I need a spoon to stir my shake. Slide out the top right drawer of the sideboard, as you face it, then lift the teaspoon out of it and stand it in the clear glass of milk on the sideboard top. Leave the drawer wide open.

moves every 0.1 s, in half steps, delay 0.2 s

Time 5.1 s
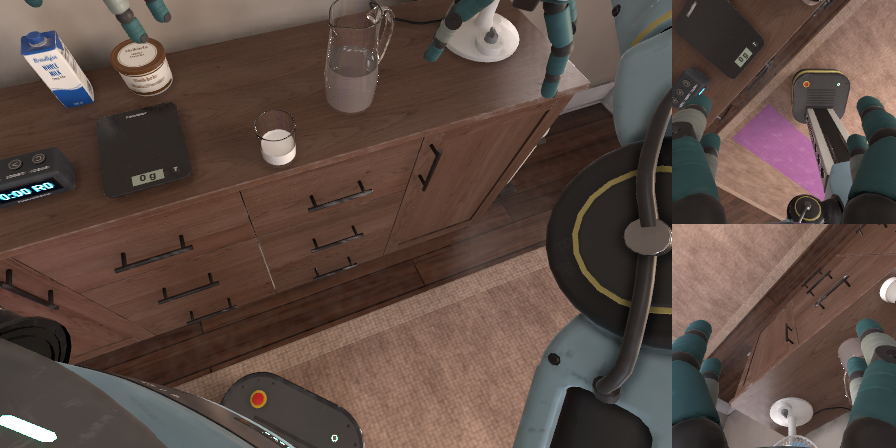C561 R549568344500600500408500540112t519434631i519566631m481566631r481434631e547541272 L443558347500600500592500460112t519566631i519434631m481434631r481566631e392527295

R500504493 L500502496
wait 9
R502508494e495508504 L502506497
R502518494e495520504 L502518497e506514502
R502536494e496536502 L502534497e506530502
R500556493e501546498 L499554497e503546502
R500570493e505552496 L499566497e502554501
R500568493e504556498 L499566497e503558502
R502566494e501558498 L500564496e503556502
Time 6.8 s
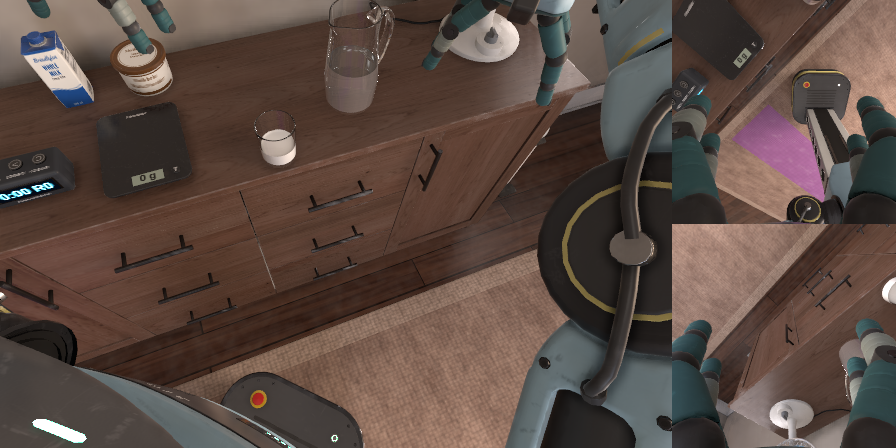C561 R549572344500600500408500540112t519434631i519566631m481566631r481434631e547544272 L443562347500600500592500460112t519566631i519434631m481434631r481566631e392531295

R502560494e496558502 L500558496e506554502
R500560493e496558502 L500558496e506554502
R500558493e495560504 L502558497e506554502
R500558493e494562506 L502556497e508554503
R502552494e487566508 L501550498e511552502
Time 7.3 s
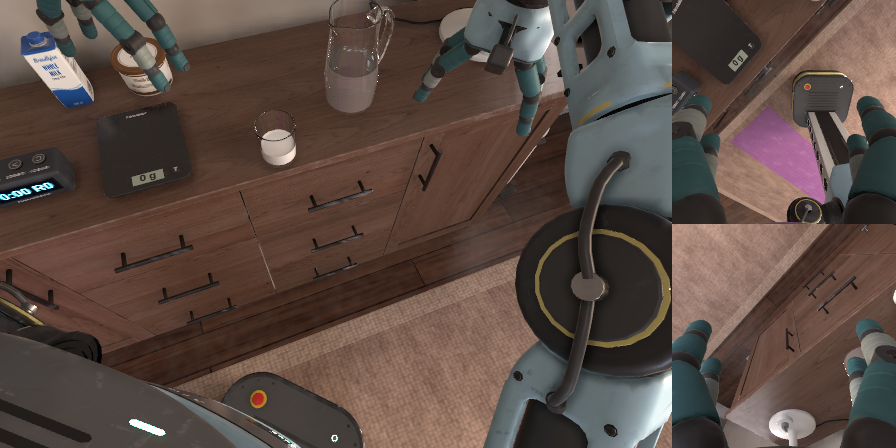C561 R549584344500600500408500540112t519434631i519566631m481566631r481434631e548554271 L443574347500600500592500460112t519566631i519434631m481434631r481566631e391542295

R502538494e482560512 L499536497e512542500
hold
hold
R500506493
hold
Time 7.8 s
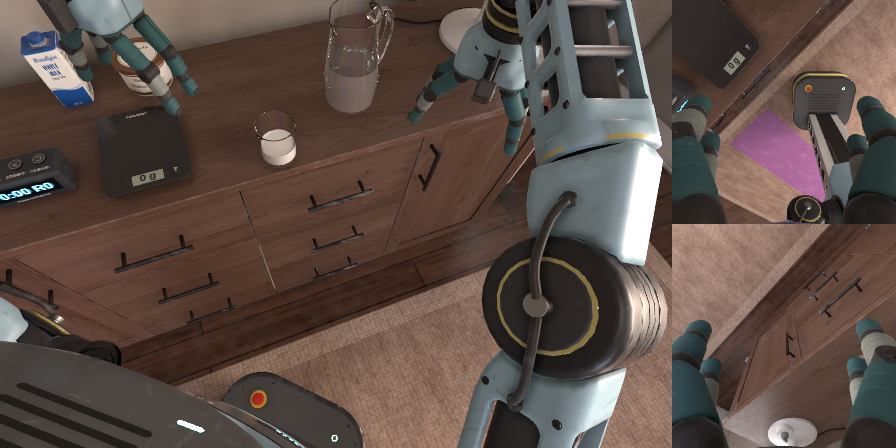C561 R549592344500600500408500540112t519434631i519566631m481566631r481434631e547565272 L443582348500600500592500460112t519566631i519434631m481434631r481566631e392552295

hold
hold
R496516495504502505500t500512500i500488500m500488500r500512500
R491532496508506510500e541488477
R479562499516512520500t500511499i500489499m500489499r500511499
R468590501522518529500t500510499i500490499m500490499r500510499
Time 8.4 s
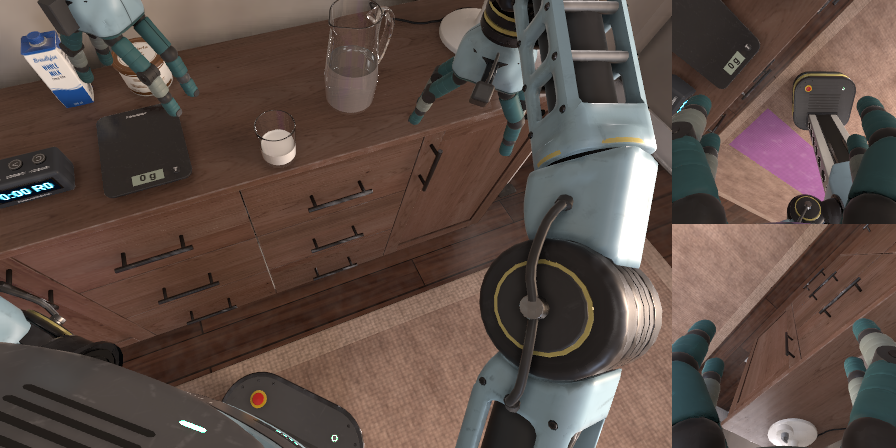C561 R549593344499600500408499540103t519441632i519560632m481560632r481440632e547565271 L443582348500600500592500460112t519566631i519434631m481434631r481566631e392552295

R456618502532524540500t500512496i500489498m500489498r500511498
R444640502537528546500t500513489i500488492m500488492r500512492
R438654503540530552500t500518483i500486486m500486486r500514486
R436660504542530553500t500514485i500484483m500484483r500516483
R435662508541530555500t500510489i500487486m500487486r500513486
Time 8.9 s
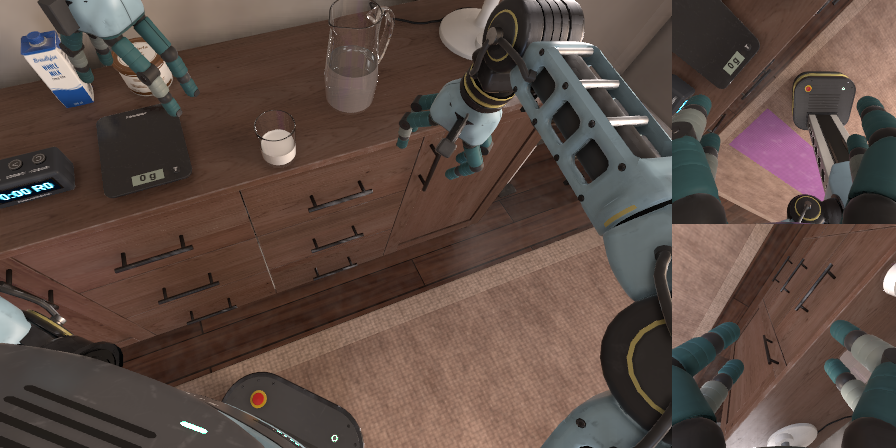C561 R542613346481596519417474550065t519461624i519542627m481542627r481458627e564563261 L443582347500600500592500460112t519566631i519434631m481434631r481566631e392552295

R438662515538528551500t500503496i500490490m500490490r500510490
R442662524536528547500t500503497i500497496m500497496r500503496
R444664531536526544500i500497498m500497498r500503498
R447664535534526543500t500504498i500495498m500495498r500505498
R448666536532524542500t500501500i500499500m500499500r500501500
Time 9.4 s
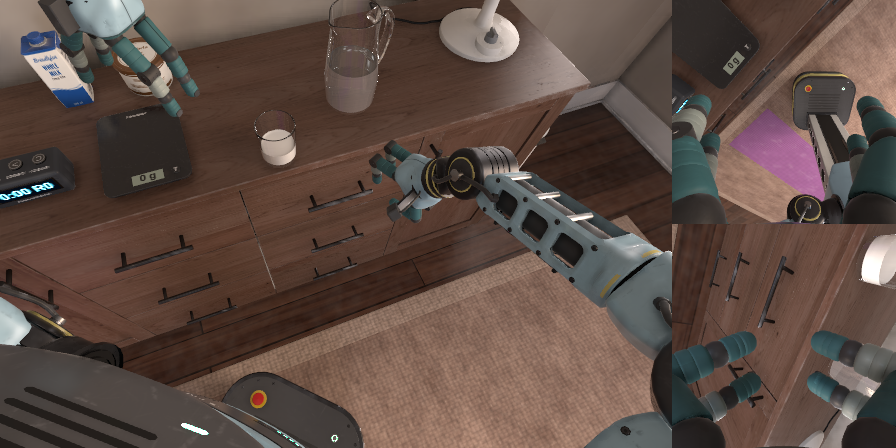C561 R529643350459578547442438552036t519475610i519526610m481526610r481474610e578574257 L443582347500600500592500460112t519566631i519434631m481434631r481566631e392552295

R450666537533524541500i500500499m500500499r500500499
R452664538533524538500t500499501i500501500m500501500r500499500
R454654537531524537500t500499500
R460638532527522532500
R473612523521520526500
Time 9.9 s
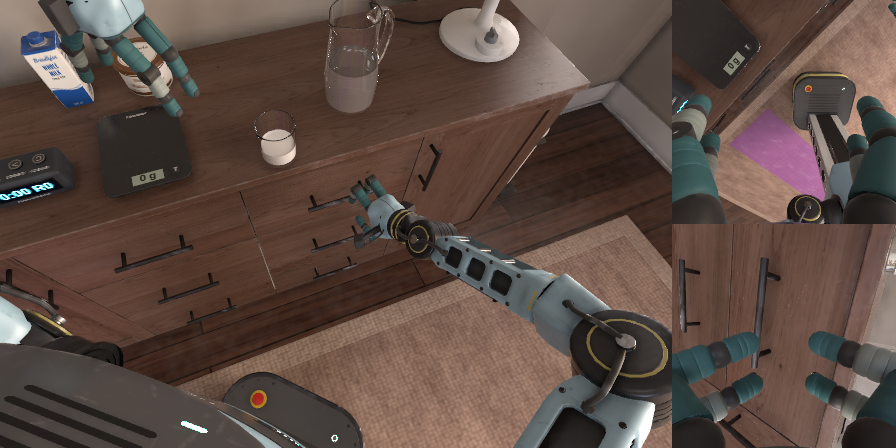C561 R519673359449554567469416544032t519476610i519524609m481524609r481476609e580600266 L443582347500600500592500460112t519566631i519434631m481434631r481566631e392552295

R487584513517516518500
R498554506
hold
R504516500
hold
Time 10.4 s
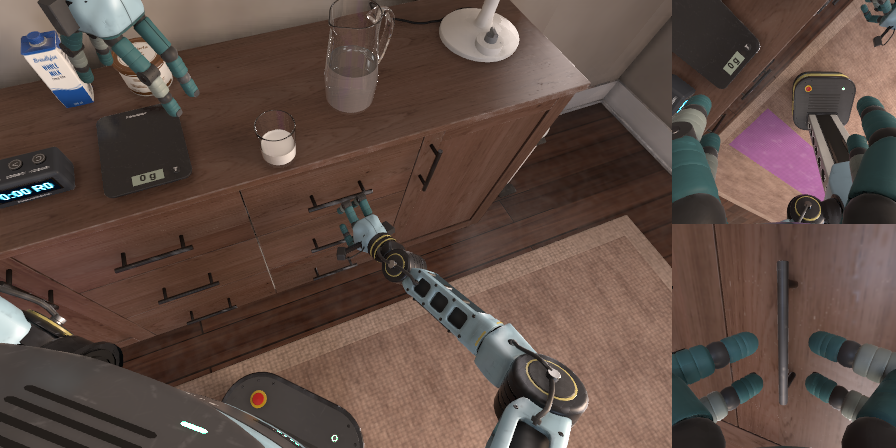C561 R514690363450538578485408535033t519475609i519524609m481524609r481476609e575636260 L443582347500600500592500460112t519566631i519434631m481434631r481566631e392552295

hold
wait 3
R501504498
R501506498
hold
hold
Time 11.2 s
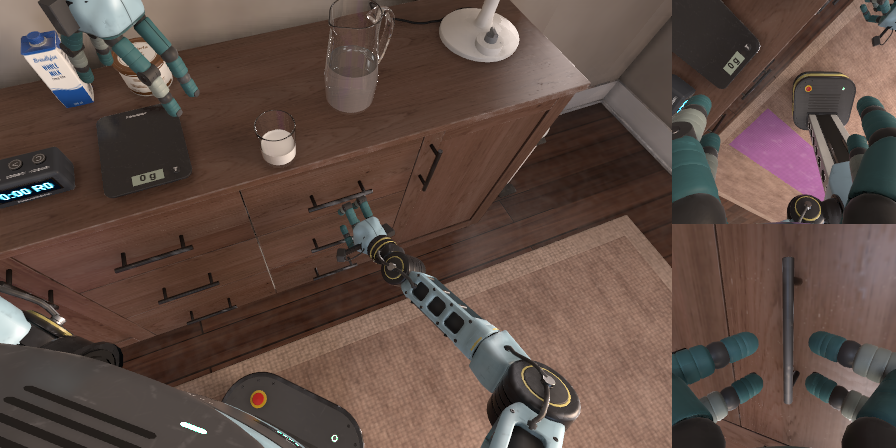C561 R514691363450537578486407535033t519475609i519524609m481524609r481476609e574640259 L443582347500600500592500460112t519566631i519434631m481434631r481566631e392552295

hold
hold
R497504512t500502499i500498499m500498499r500502499
R493508526t500507497i500490495m500490495r500510495
R485514550t500503499i500496498m500496498r500504498
R479520565t500507496i500489494m500489494r500511494
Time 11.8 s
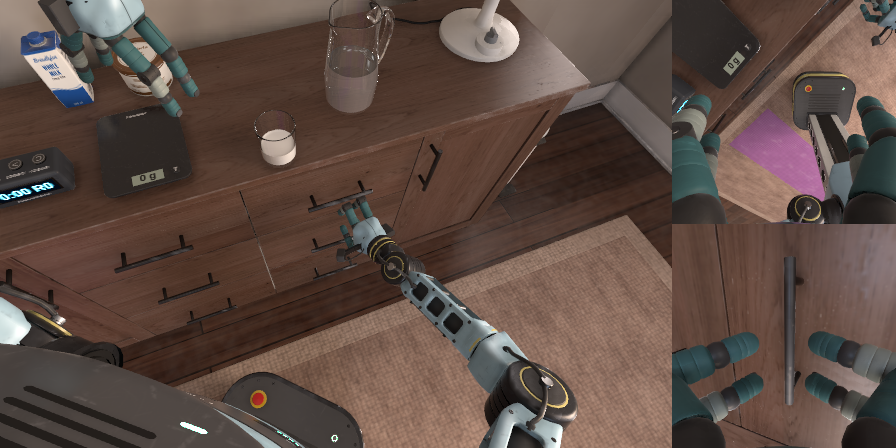C561 R514692364450537579486407535031t519477609i519523609m481523609r481477609e574641259 L443582347500600500592500460112t519566631i519434631m481434631r481566631e392552295

R477522569500502500500t500499502i500502503m500502503r500498503
R480524561t500499502i500503503m500503503r500497503
R484520547
R489516531
R495510518
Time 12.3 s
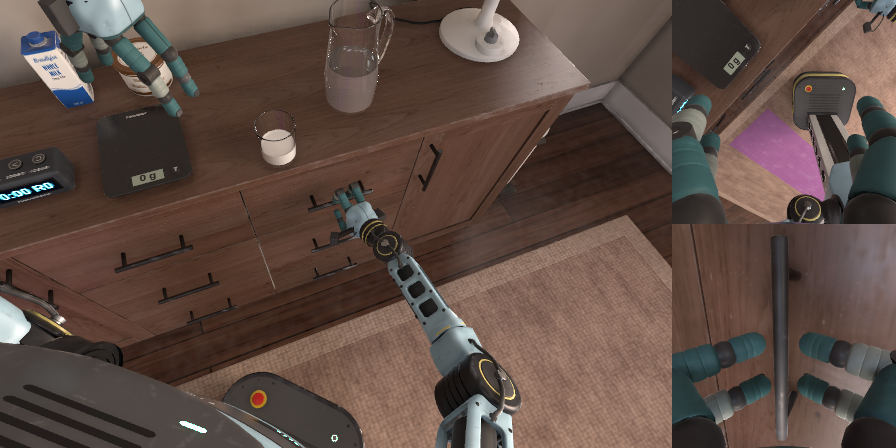C561 R510694376450537578486407535023t519480609i519519608m481519608r481481608e559649263 L443582348500600500592500460112t519566631i519434631m481434631r481566631e392552295

hold
hold
hold
R500502500
hold
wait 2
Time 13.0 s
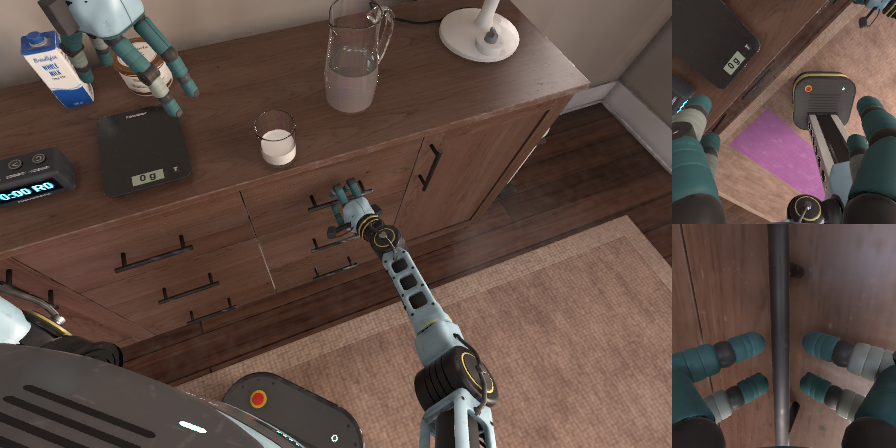C561 R509696379451537579486407535024t519480609i519520609m481520609r481480609e552650265 L443582347500600500592500460112t519566631i519434631m481434631r481566631e392552295

Rt500505500i500495500m500495500r500505500
hold
Rt500505500i500495500m500495500r500505500
Rt500505500i500495500m500495500r500505500
Rt500503500i500495500m500495500r500505500
Rt500499500i500495500m500495500r500505500
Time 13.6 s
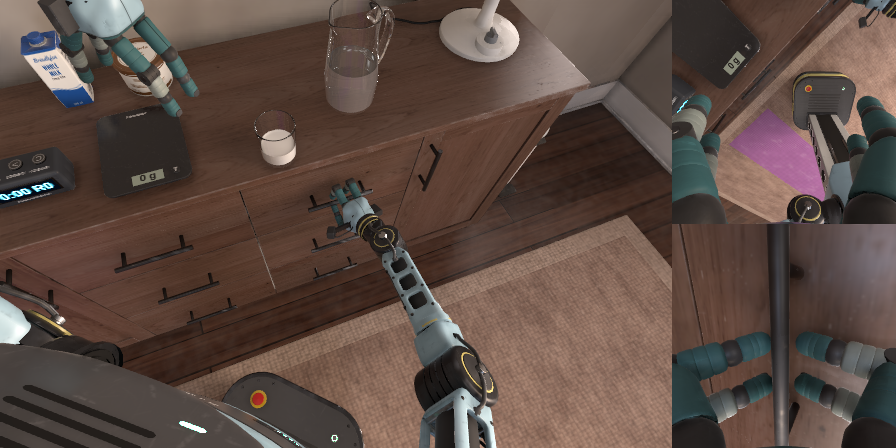C561 R509696379451537579486407535014t519485609i519515609m481515609r481485609e552650265 L443582347500600500592500460112t519566631i519434631m481434631r481566631e392552295

Ri500495500m500495500r500505500
Ri500497500m500495500r500499500
Ri500501500m500495500r500499499
Rt500501499i500499499m500499500r500502499
Rt500505497i500493496m500496496r500509495
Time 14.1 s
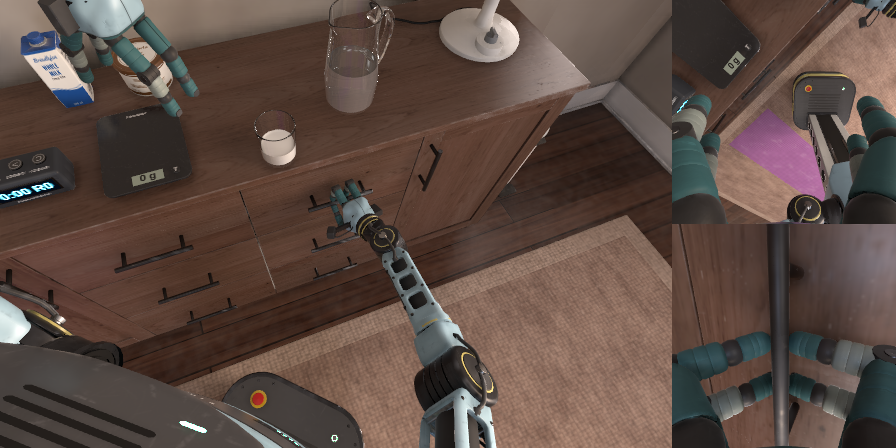C561 R509696379451537579486407535010t519484610i519510609m481508609r481488610e552650265 L443582347500600500592500460112t519566631i519434631m481434631r481566631e392552295

Rt500509494i500488491m500491491r500514490
Rt500510493i500485488m500487488r500516488
Rr500513489
R504500493m500490492r500511490
R507500485i500487490m500491491
R516500468t500508495r500511489
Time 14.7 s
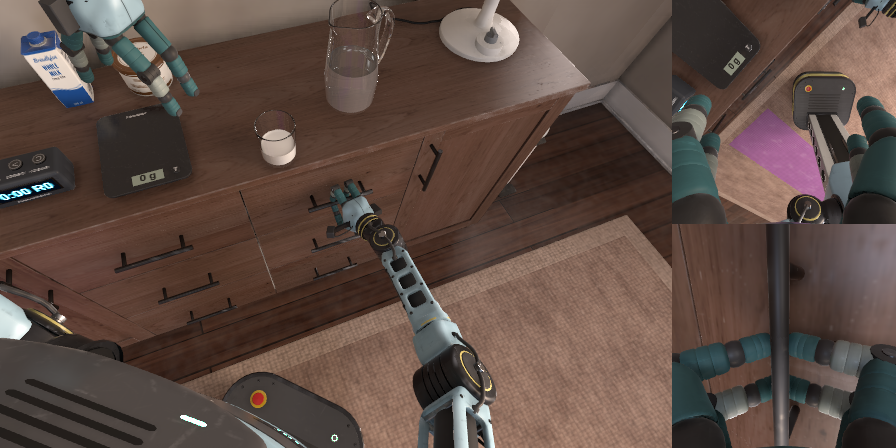C561 R508696379450537578486407535005t519487607i519508608m481504607r481494608e552650266 L443583348500600500592500460112t519566631i519434631m481434631r481566631e392552295

R525500443
R539500411
R548500381
R556500362
R557500356
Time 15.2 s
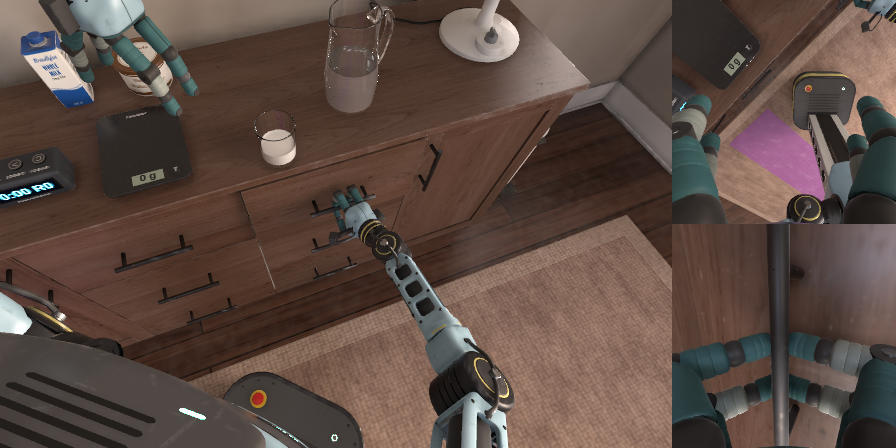C561 R511696374451537579486407535005t519487608i519508608m481504607r481493609e560650261 L443583348500600500592500460112t519566631i519434631m481434631r481566631e392552295

R558502354e607448408
R560502353e590460394
R558500352t500509495i500488491m500489492r500513489
R558500352i500491494
R557498353t500507496i500492494m500488492r500514489e549480358
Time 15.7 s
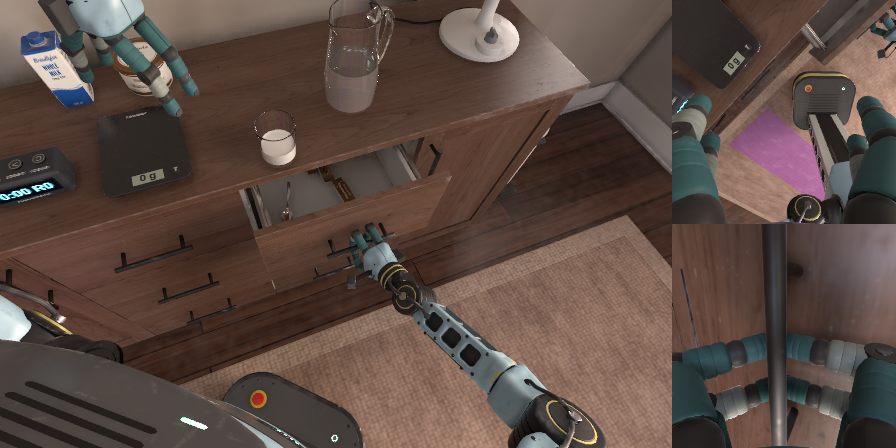C561 R521696348451537579486407535000t519490607i519503606m481504606r481494608e582642246 L443582348500600500592500460112t519566631i519434631m481434631r481566631e392552295

R556498355i500491493m500488491
R552498357t500508494i500490492m500487491
R546498366r500515488
R539498380i500490491m500487490
R532498402
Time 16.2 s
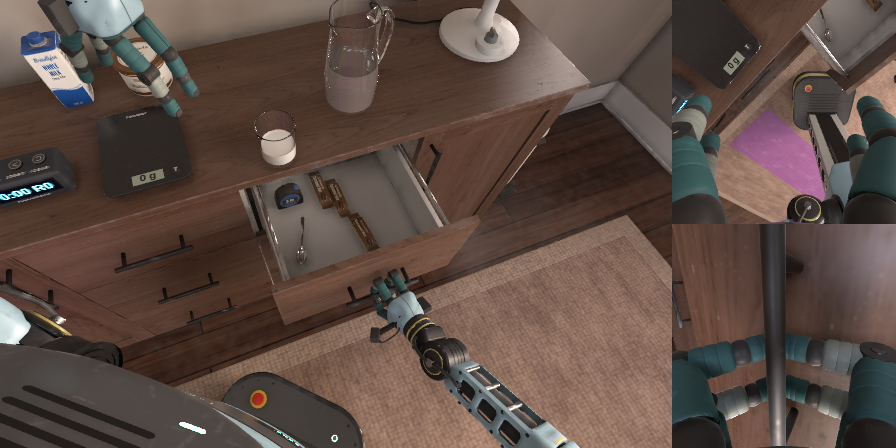C561 R532696321452537579486407535000t519491608i519502606m481504607r481494609e592637222 L443582347500600500592500460112t519566631i519434631m481434631r481566631e392552295

R523498424t500508494r500515487
R516500446
R510500466 L499502497
hold
Rt500509492i500489490m500486489r500516486
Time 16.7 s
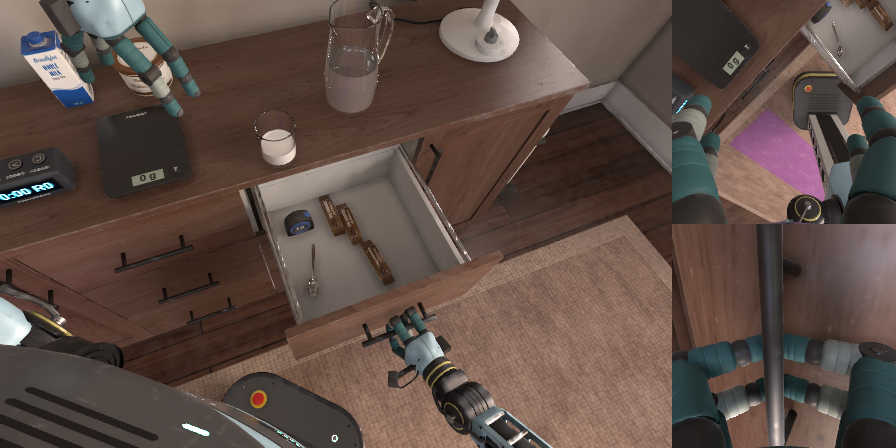C561 R539696303451537579486407535000t519491608i519501606m481503607r481494609e596627211 L443582347500600500592500460112t519566631i519434631m481434631r481566631e392552295

L500500493
Ri500488489
Rt500510492
hold
Rt500510491
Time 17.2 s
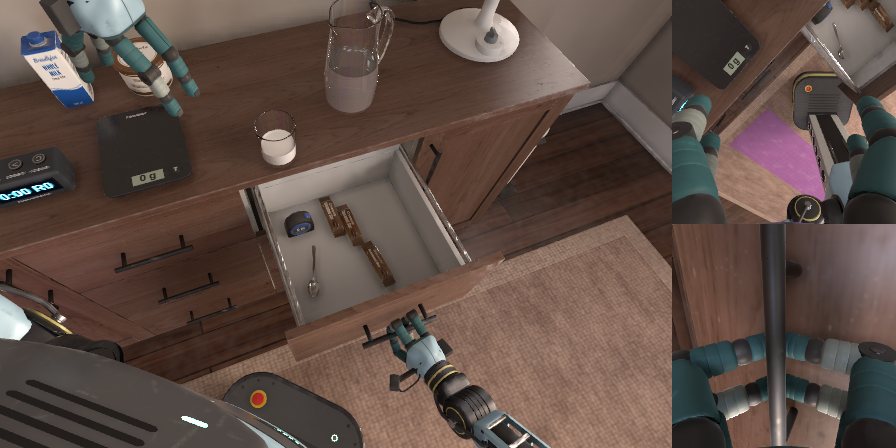C561 R539696302451537579486407534000t519491610i519502608m481503608r481494609e596626210 L443583348500600500592500460112t519566631i519434631m481434631r481566631e392552295

Rr500517486
Ri500487487m500485489
hold
Rm500485488
hold
Rm500486487
Rr500516484
Ri500488487m500487487
Rt500504495i500498495m500497495r500507493 L500506493499498497500t500488500i500512500m500512500r500488500
Rt500498499i500506500m500506500r500497499 L499518487500496493500
R501500487t500494499i500510500m500510500r500492499 L492540478499494480500t500489500i500511500m500511500r500489500
Rt500491499i500512499m500513501r500488500 L487570468497488467500t500489499i500511499m500511499r500489499
Rt500485498i500517498m500516501r500484500 L478602460494484453500t500489497i500511499m500511499r500489499
Ri500513500 L474630452493478441500t500489491i500511494m500511494r500489494
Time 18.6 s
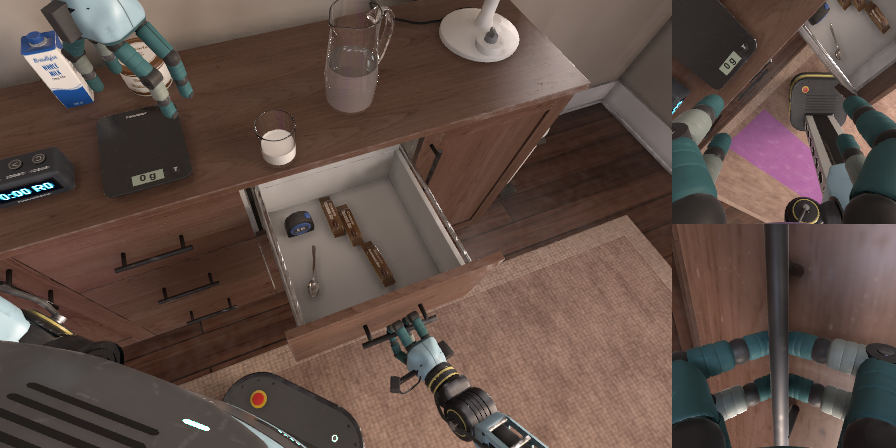C561 R540696301451537579486407535005t519487611i519509610m481508608r481491609e596626209 L443585347504600499592497462093t519554631i519445631m481445631r481555631e389553295

R499502502t500497499i500506500m500506500r500494499 L477630452490480441500t500483483i500513487m500513487r500487487
Rt500503500 L488608456492484450500t500485484i500516483m500516483r500484483
R502502497i500499500r500501500 L500582464495492463500t500489488i500514485m500514485r500486485
Rm500499500 L505564470496494473500t500491493i500510489m500510489r500490489
R503502495i500499500 L505558474497496479500t500491497i500508494m500508494r500492494
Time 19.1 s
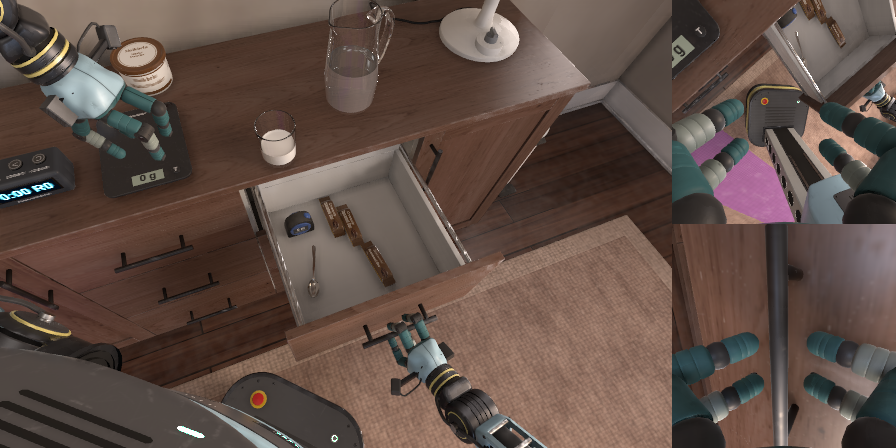C561 R539696301451537579486407535030t519477609i519523609m481523609r481476609e596625209 L438606339537593499590464474050t519531616i519465620m481465620r481535620e364583293

Rr500501500 L500556478497494479500t500497499i500508497m500508497r500492497
R505498489r500501500 L501570479496490481500t500497499i500503498m500503498r500497498e539648494
R510496478t500501500i500499500m500499500r500501500 L515590481494486480500t500498500i500504499m500504499r500496499e518616457
R519496463503498495500r500501500 L541606491496484488500t500497499i500503498m500503498r500497498e498562451
R526500445508494488500 L575610506498486503500t500499500i500501500m500501500r500499500e484494480
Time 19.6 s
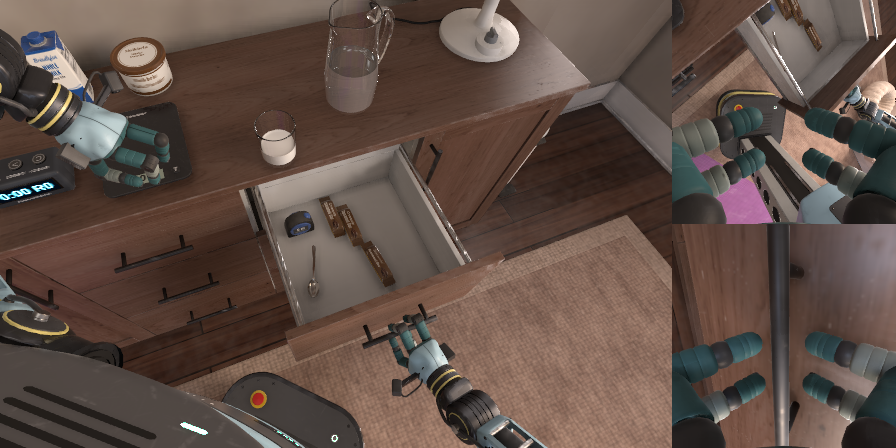C561 R540696300451537579486407535028t519478609i519522609m481522609r481478609e596625209 L440617334553585499583448478027t519521609i519478610m481478610r481522610e369626302

R529506437511492483500 L596600517501488517500t500497498i500504498m500504498r500496498e487434527
R527512439513490480500e501468469 L601588525501490527500t500500501i500501501m500501501r500499501e513428568
R523518446514488478500 L596578529502490530500t500501501e551468590
R518518457513488480500 L599576535504490531500e602520604
R514518464512490482500 L615580539505492537500
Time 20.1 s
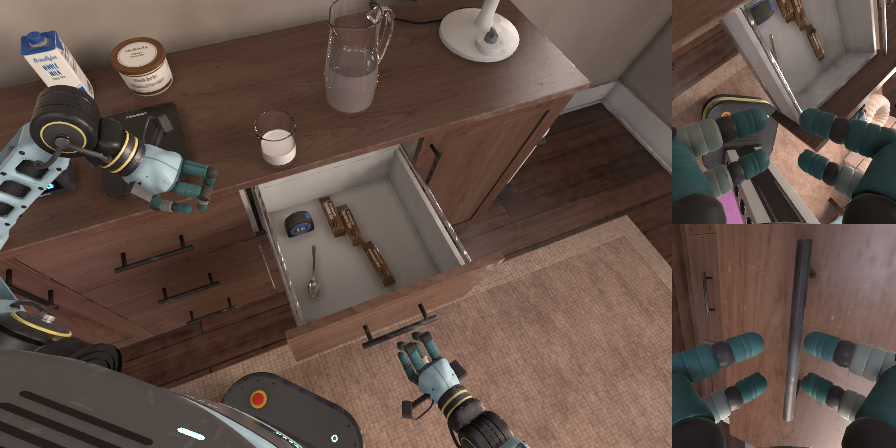C561 R544696291451537579478407530026t519479609i519521609m481521609r481479609e597620203 L454636335552586501585449486020t519518608i519482608m481482608r481518608e369628301

R509514475509494487500 L630584541506492539500e669540607
L642588542506492542500e677516598
L637594539505490544500e671500578
L624602533505490544500e657486559
L599614524501488539500e632492535
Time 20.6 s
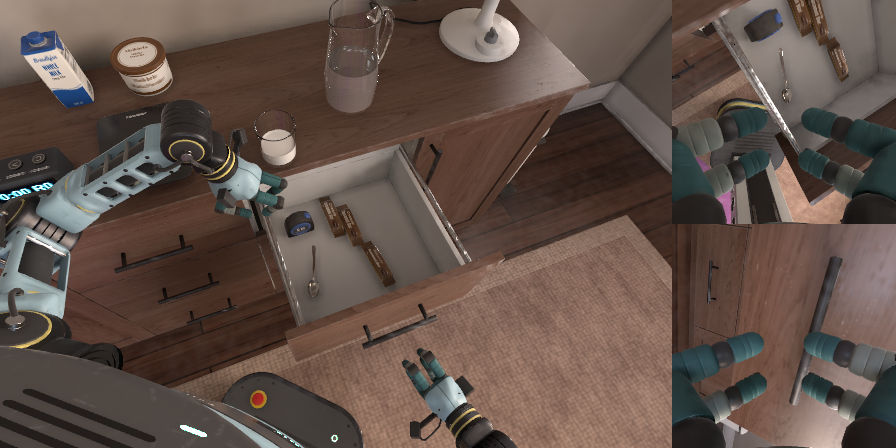C561 R547698284451537579466409522026t519479609i519521609m481521609r481479609e597618201 L476652343531595503595470491022t519519609i519481609m481481609r481519609e394634320

L571630512498486532500
L542646501495484526500
L520660494492484519500
L505660492494486513500
L497652493
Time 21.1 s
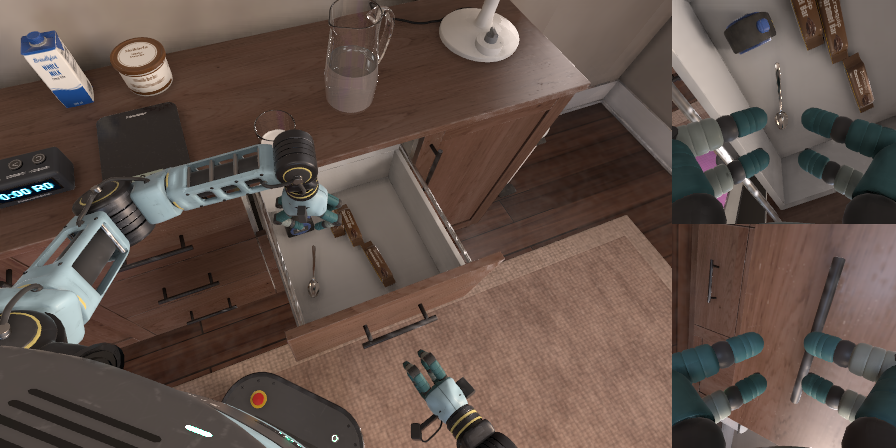C561 R548698284451537579466409522026t519479609i519521609m481521609r481479609e597618201 L495674347506600503600494498022t519519609i519481609m481481609r481519609e419635327

L493626496
L493594500
L493562500
hold
L494516501500498500500
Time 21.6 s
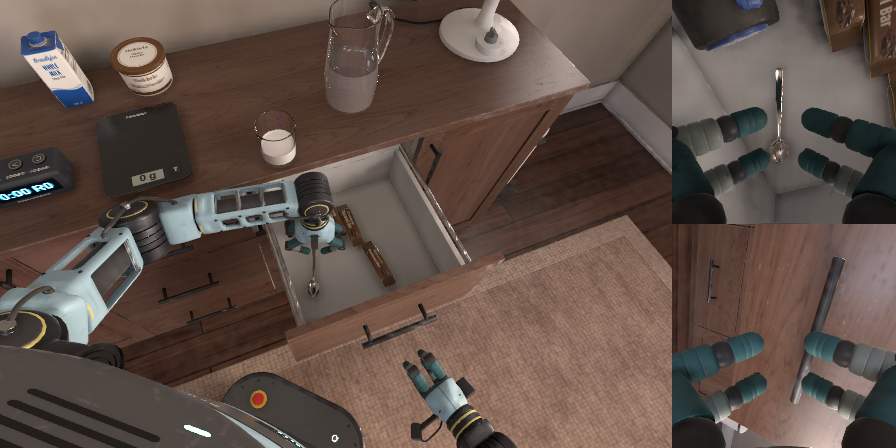C561 R548698284451537579466409522026t519479609i519521609m481521609r481479609e597618201 L497700345500600500600500504022t519519609i519481609m481481609r481519609e423643322

hold
hold
hold
hold
hold
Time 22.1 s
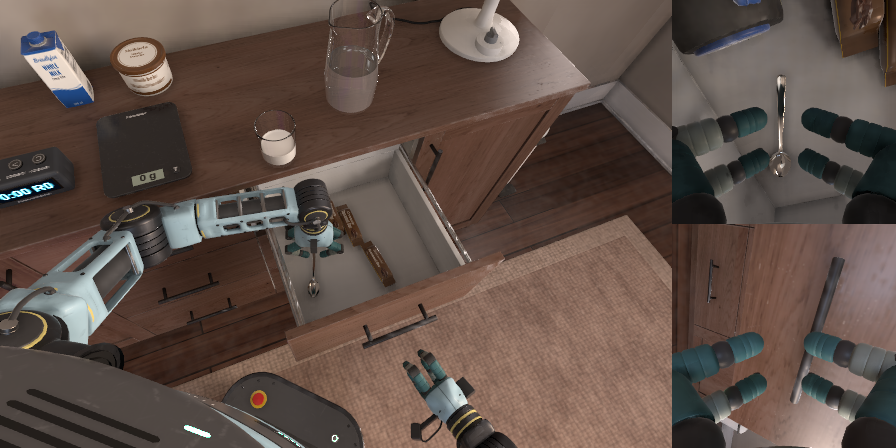C561 R548698284451537579466409522026t519479609i519521609m481521609r481479609e596618201 L496704345500600500600500504022t519519609i519481609m481481609r481519609e423644322

R496500500 L497502501
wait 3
L496516502
L495530504
L493550507500502500500
L493562507
L494562506
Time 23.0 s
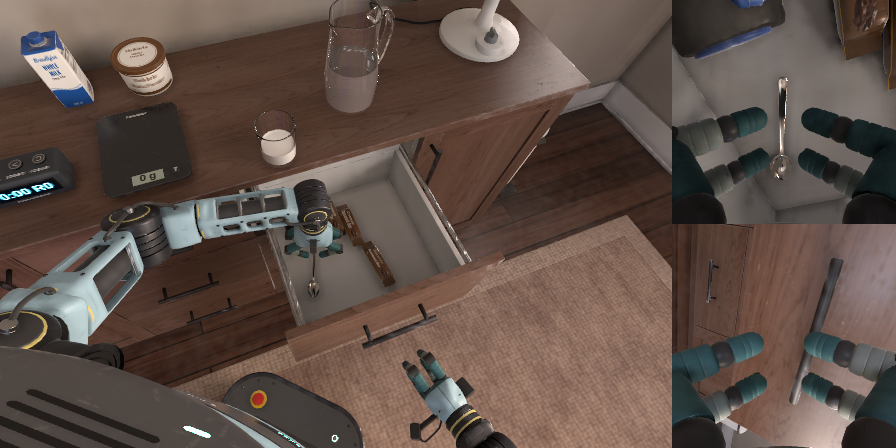C561 R547698284451537579466409522026t519479609i519521609m481521609r481479609e596618201 L496706346500600500600500504022t519519609i519481609m481481609r481519609e424644321

L496554502
L497540501
L497528501501500498500
hold
hold
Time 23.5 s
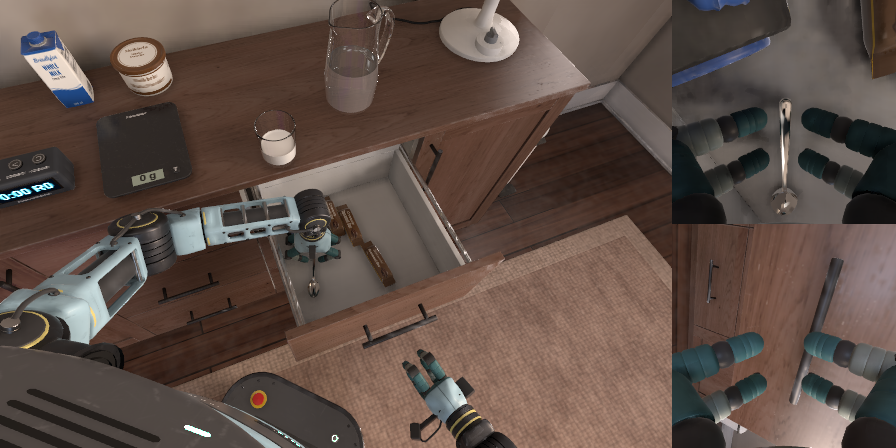C561 R547698284451537579466409522026t519479609i519521609m481521609r481479609e596618201 L495716347499600500600501504022t519519609i519481609m481481609r481519609e425647320

hold
hold
Lt500495500i500505500m500505500r500495500
hold
L498504499t500495500i500505500m500505500r500495500
Lt500495500i500505500m500505500r500495500
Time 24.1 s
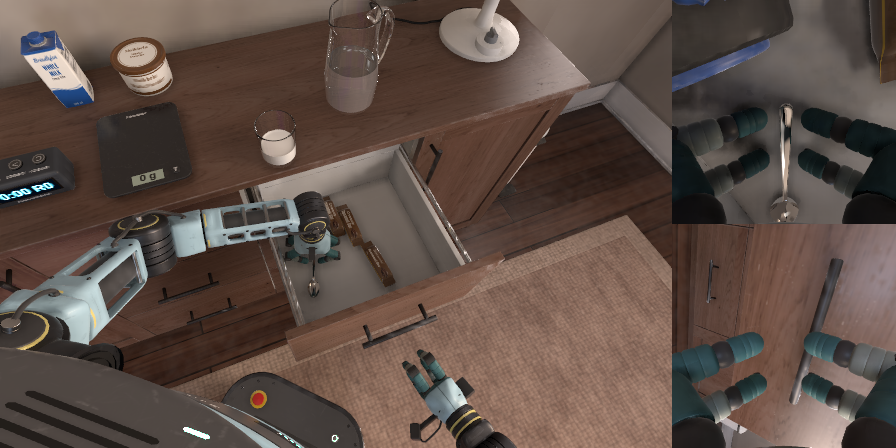C561 R547698284451537579466409522026t519479609i519521609m481521609r481479609e596618201 L495718347500600500600500504020t519518609i519482609m481482609r481518609e425647319

Lt500495500i500505500m500505500r500495500
Lt500495500i500505500m500505500r500495500
Lt500495500i500505500m500505500r500495500
Lt500495500i500505500m500499500r500501500
Lt500500499i500501500m500501500r500499500
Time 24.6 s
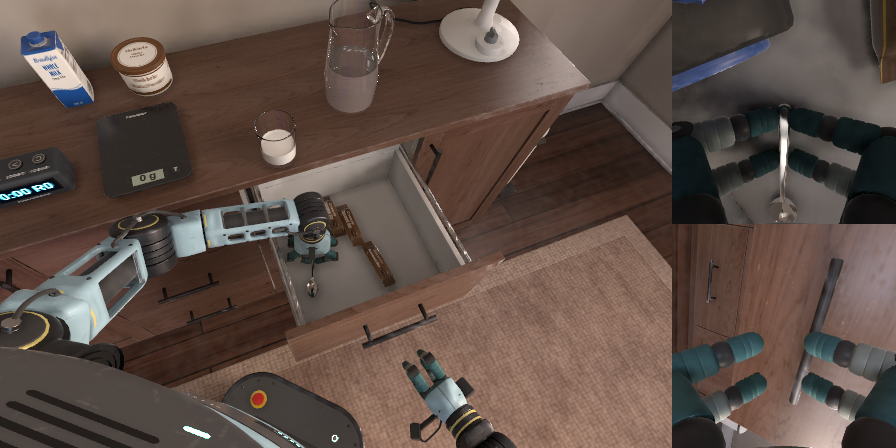C561 R547698284451537579466409522026t519479609i519521609m481521609r481479609e597618201 L495718347500600500600500504003t519509609i519490609m481490609r481510609e425647319

Lt500498498i500504497m500504497r500496497
L498504499t500498497i500505496m500506496r500494496
L498500499t500497498i500505496m500506496r500494496
L498492499i500506496
L498480499t500496497i500506495m500505497
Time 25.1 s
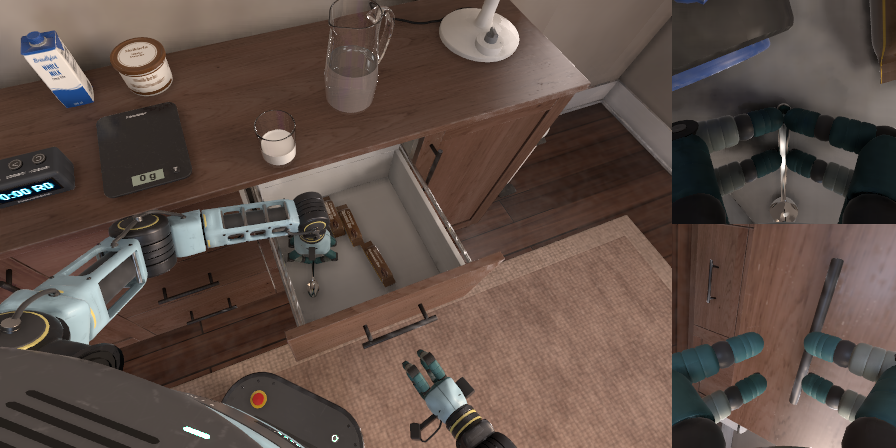C561 R547698284451537579466409522026t519479609i519521609m481521609r481479609e597618201 L495718347500600500600500504000t519508609i519492609m481491609r481509609e425647319

L498466499
L498448499i500505496m500502499r500498500
L500442500
L500446500
L499460502
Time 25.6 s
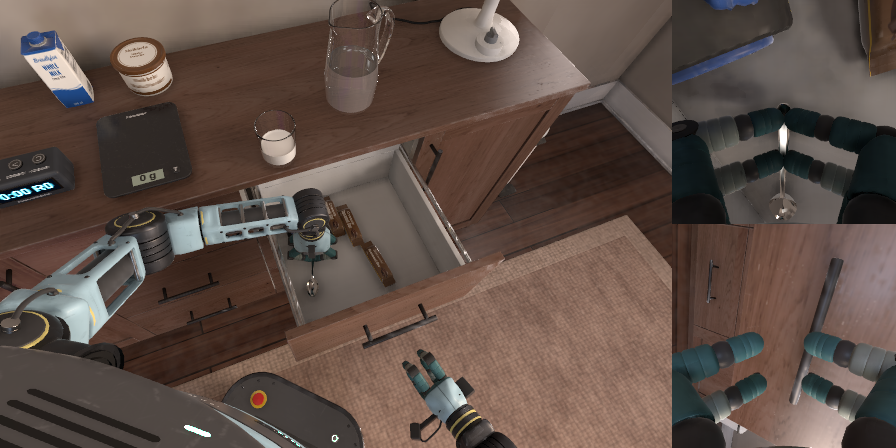C561 R547698284451537579466409522026t519479609i519521609m481521609r481479609e596618201 L495714347500600500600500504000t519508609i519492609m481493608r481507608e424646320

L497478501i500506495m500504497r500498498
hold
Lt500495496i500507494m500505496r500497497
hold
Lt500494496i500509494m500506496r500495497
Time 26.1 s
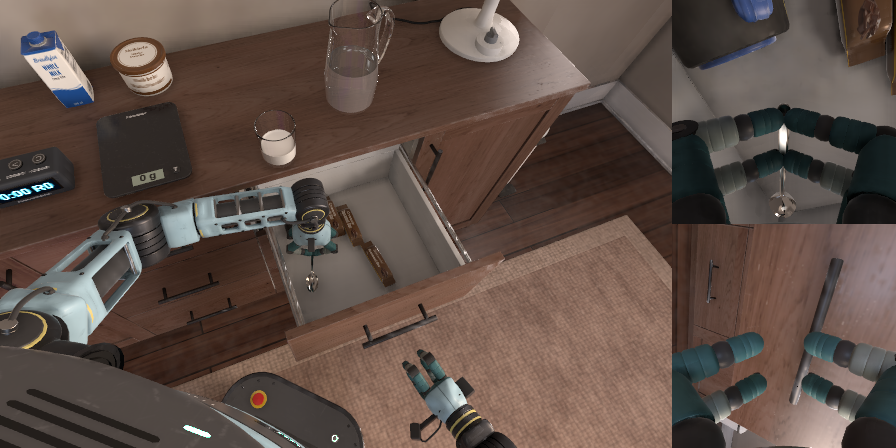C561 R547698284451537579466409522026t519479609i519521609m481521609r481479609e596618201 L495706347500600500600500504000t519508609i519492609m481492608r481507608e423644322

hold
L500494500t500494495i500509492m500506495e501502498
L501480498
L504454498501502498500
L508420498503502499500
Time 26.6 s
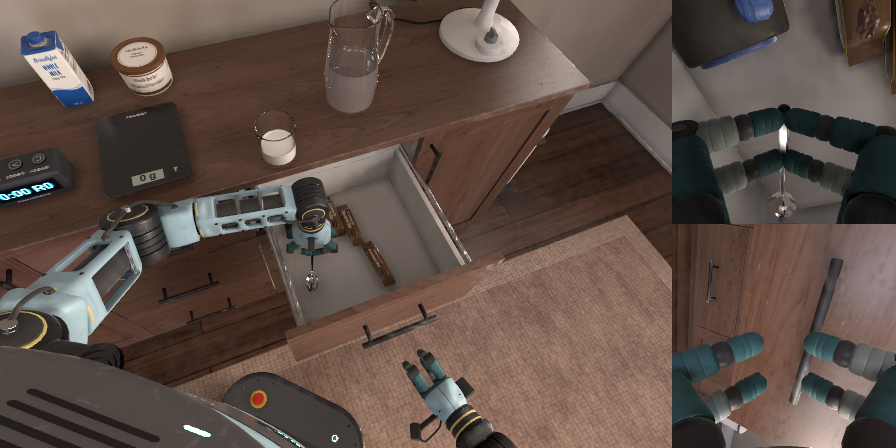C561 R547698284451537579466409522026t519479609i519521609m481521609r481479609e596618201 L495705347500600500600500504000t519508609i519492608m481493608r481507608e423644322

L511384498504502498500
L514356497504502498500
L512338500507504497500
L507330504509508497500
L497328512519514493500e489416536
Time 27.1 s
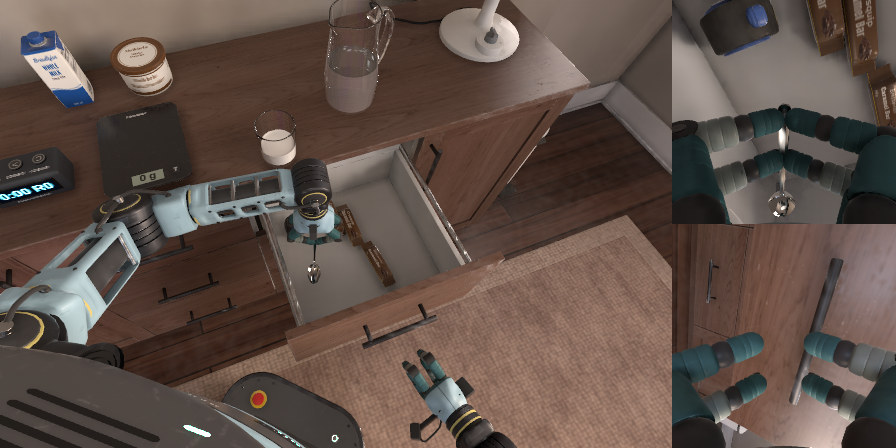C561 R547698284451537579466409522026t519479609i519521609m481521609r481479609e596618201 L497687347502600502600498502000t519508609i519492608m481493608r481506608e422640324

L484328521529522488500e463398535
L470332531540528483500e439400527
L459334538547534478500i500508494e421410516
L453336543552538474500
L449340546555540474500
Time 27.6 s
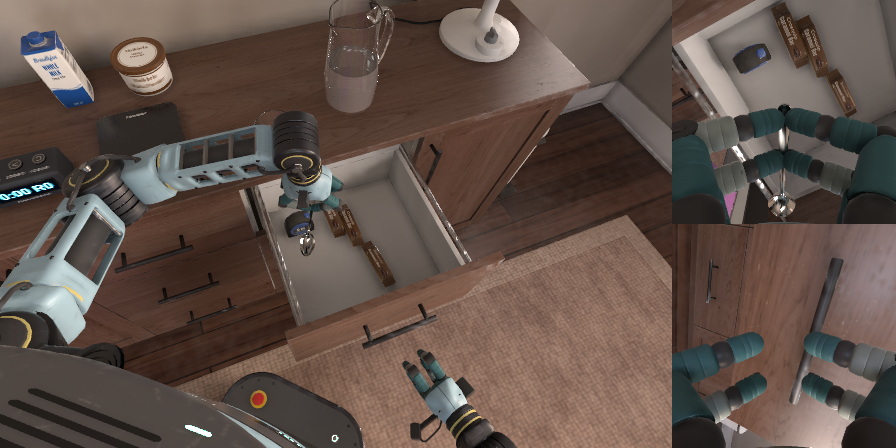C561 R547698284451537579466409522026t519479609i519521609m481521609r481479609e597618201 L496654351510598519599492490000t519508609i519492608m481493608r481506608e418624331

L450348548558542473500
L450360551559542471500
L451378554561542473500e404488464
L453396558562542471500
L455410559563544472500
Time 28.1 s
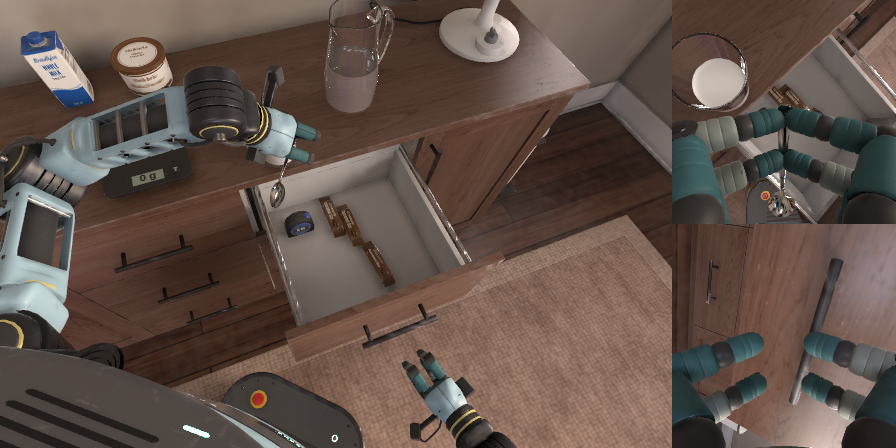C561 R547698284451537579466409522026t519479609i519521609m481521609r481479609e597618201 L487624361536581546590483459000t519508609i519492608m481493608r481506608e400613329

L455420562563544472500t500498499i500503499m500504497r500497498
L458426558562542471500t500500501i500500501m500502498r500499498
R498502499 L461434556556538472500
L467444548548532477500
L473458538538524482500
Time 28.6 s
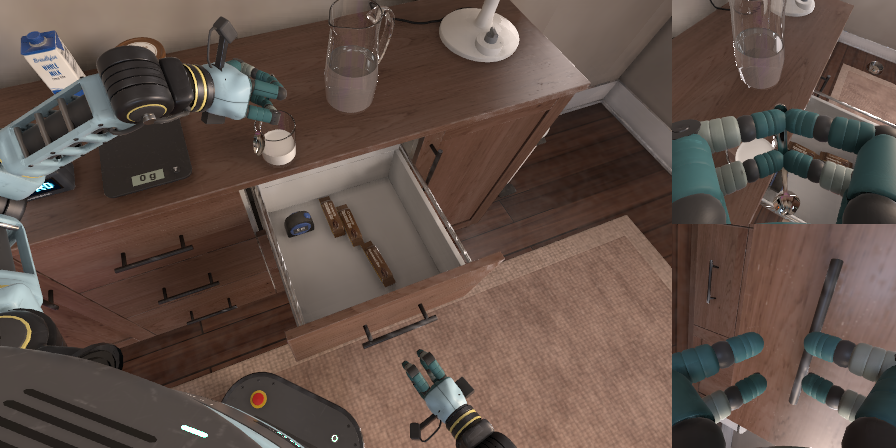C561 R547698284451537579466409522026t519479609i519521609m481521609r481479609e597618201 L480606372564550558571491430000t519507608i519494607m481493608r481507608e382613319

L482472524525516487500t500499499
Lt500498499i500502500m500502499r500498499
L495494504
Lt500499500i500500501m500501500r500499500
L498502499501500498500
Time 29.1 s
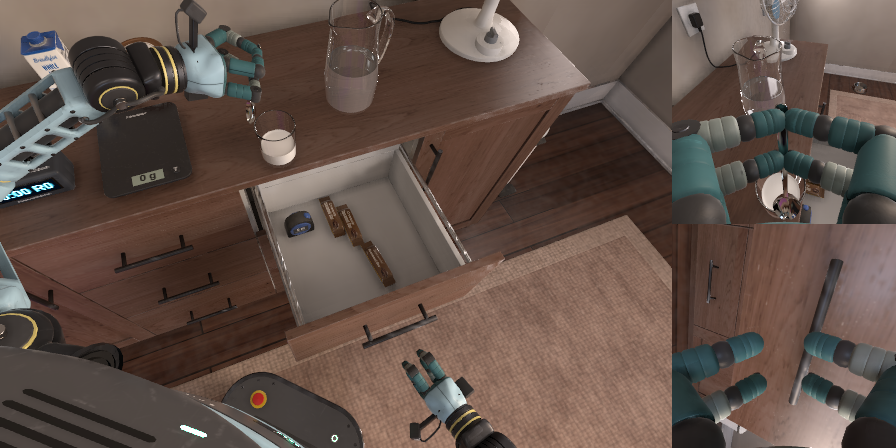C561 R547698284451537579466409522026t519479609i519521609m481521609r481479609e597618201 L477598378576532557560500420000t519507608i519494607m481493608r481507608e374612312

L498502499
hold
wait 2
L507508504
L515516514
L528534527
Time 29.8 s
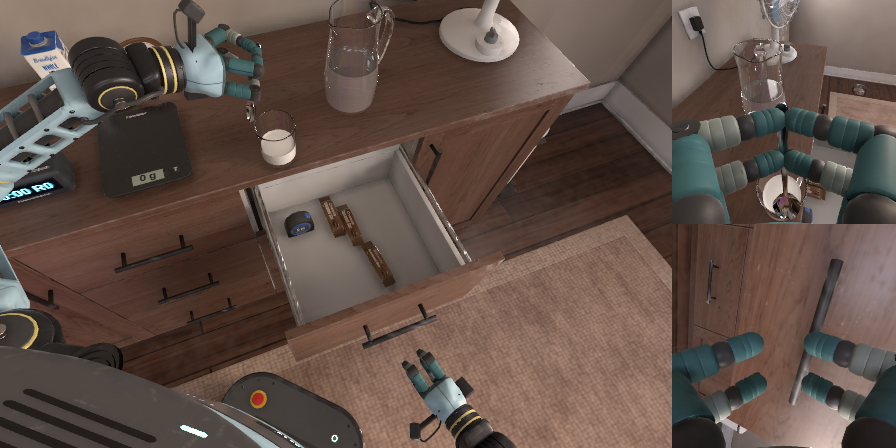C561 R547698284451537579466409522026t519479609i519521609m481521609r481479609e597618201 L476598379576531557560500420000t519507609i519493608m481493608r481507608e373612312

L538550537
L537568536
L529580526
L513590513i500501499
L503594502
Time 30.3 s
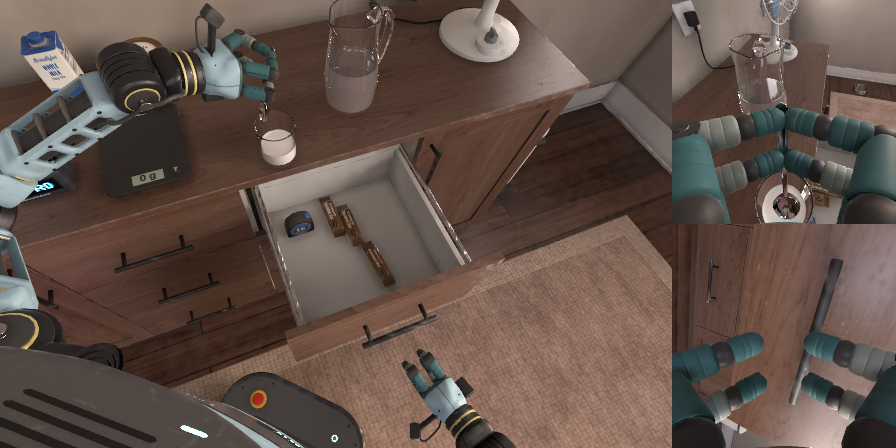C561 R547698284451537579466409522026t519479609i519521609m481521609r481479609e596618201 L482605384577531556559500419000t519507609i519493608m481493608r481507608e378616316

L497590498
L496582495
L498568496
L498552496
L498538496
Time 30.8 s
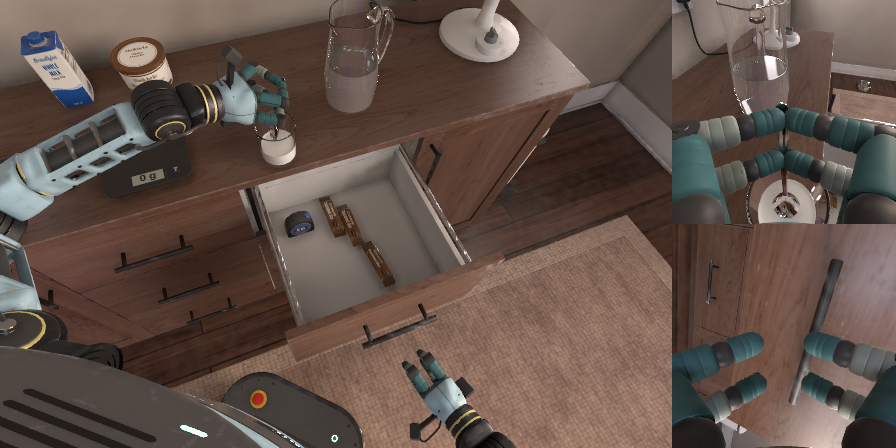C561 R547698284451537579466409522026t519479609i519521609m481521609r481479609e597618201 L483621386577531557560500420000t519507609i519493608m481493609r481507608e378621314

L498526496
R498502499
hold
hold
hold
